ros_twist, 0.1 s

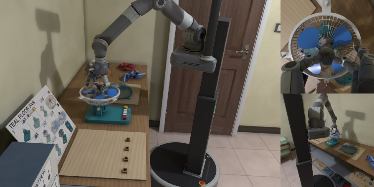R 513 426 197, 4 -2 -100, 91 -42 5, 24, tips 0 -26 158, 30 95 176, 0 22 159, -30 94 176. Base. Camera -200 1603 805, 32 -85 -42, -92 -38 6

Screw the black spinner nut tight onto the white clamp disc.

twist: {linear: {x: -0.001, y: -0.003, z: -0.001}, angular: {x: -0.06, y: 0.02, z: -2.07}}
gripper: {position: 0.009}
thumb: {thumb_x: 0.000, thumb_y: 0.000, thumb_z: 0.000}
index: {index_x: 0.000, index_y: 0.000, index_z: 0.000}
middle: {middle_x: 0.000, middle_y: 0.000, middle_z: 0.000}
ring: {ring_x: 0.000, ring_y: 0.000, ring_z: 0.000}
cmd_vel: {linear: {x: 0.000, y: 0.000}, angular: {z: 0.00}}
